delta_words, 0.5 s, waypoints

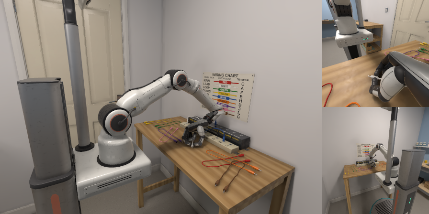R 198 467 871, -16 83 -54, -96 -1 27, 0, tips 25 52 154, 26 79 156, 9 62 91, -14 58 82, -30 58 74. Base. Camera 472, 0 24 97, 100 -1 0

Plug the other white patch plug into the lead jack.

R left 28 up 90 away 52 tipaway 15 cw 3 tipright 3 open 1t500508497i501493497m500501498r500503498l500500499 B500501500
